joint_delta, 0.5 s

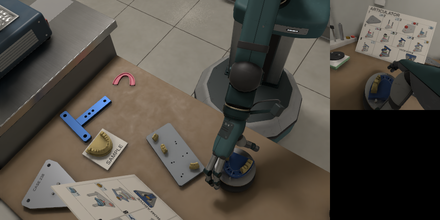R joints -3 30 104 1 40, 691 68 50, 21 40 -89, 88 -47 0, 96, tips 15 -26 115, 21 119 116, 4 119 117. Torso joints 491. Camera 987 71 797, -45 -27 -85, -39 92 -9

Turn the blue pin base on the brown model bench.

R501511504485500500t501505502i500499501m500498501
